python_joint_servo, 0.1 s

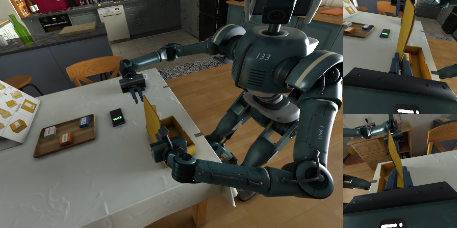R joints 74 45 -67 71 141 -70 -76, 560 -143 974, 2 94 -34, 100 -1 2, 16. L joints 62 37 -60 78 128 -60 -76, 547 55 921, 2 -94 -34, -99 2 -11, 7. Torso joints 301. Base. Camera 637 470 1392, -25 -71 -66, -91 41 -9
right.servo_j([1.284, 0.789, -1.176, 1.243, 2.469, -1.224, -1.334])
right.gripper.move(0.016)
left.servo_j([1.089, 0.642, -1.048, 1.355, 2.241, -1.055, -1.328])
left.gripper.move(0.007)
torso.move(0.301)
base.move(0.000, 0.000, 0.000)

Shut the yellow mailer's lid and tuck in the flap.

right.servo_j([1.371, 0.840, -1.230, 1.232, 2.428, -1.305, -1.295])
right.gripper.move(0.009)
left.servo_j([1.020, 0.703, -1.014, 1.493, 2.194, -0.958, -1.426])
left.gripper.move(0.004)
